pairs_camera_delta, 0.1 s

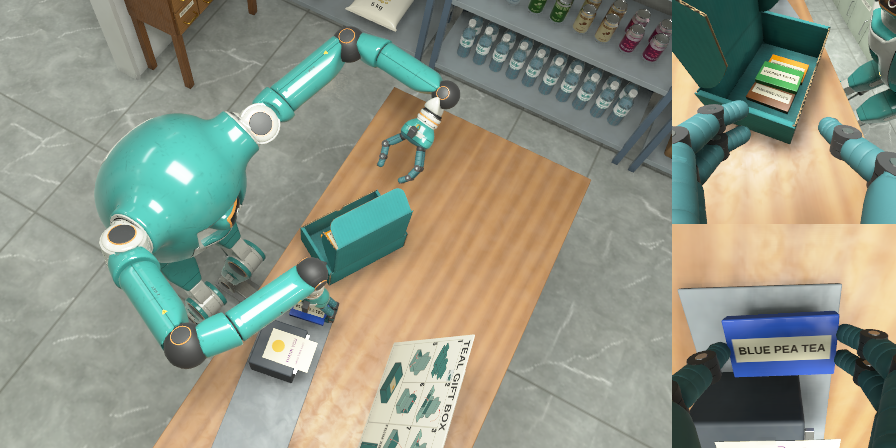R -64 213 1574, -5 44 89, 95 29 -9, 85, tips 0 -53 145, 12 49 146, -12 49 146. L 151 -143 1657, -55 79 26, -75 -61 27, 56, tips 0 37 146, 12 -36 147, -12 -36 147. Base. Camera 1572, 4 -44 -89

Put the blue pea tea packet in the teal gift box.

R: position x=-26 y=-43 z=+2 rotation rx=-0.6 ry=-0.4 rz=-1.6 grip=-15 thumb thumb_x=+0 thumb_y=+9 thumb_z=+0 index index_x=+0 index_y=-9 index_z=+0 middle middle_x=+0 middle_y=-8 middle_z=+0 | L: position x=+0 y=+0 z=+0 grip=-1 thumb thumb_x=+0 thumb_y=+0 thumb_z=+0 index index_x=+0 index_y=+0 index_z=+0 middle middle_x=+0 middle_y=+0 middle_z=+0 | base forward=+0 left=+0 turn_left=+0.0
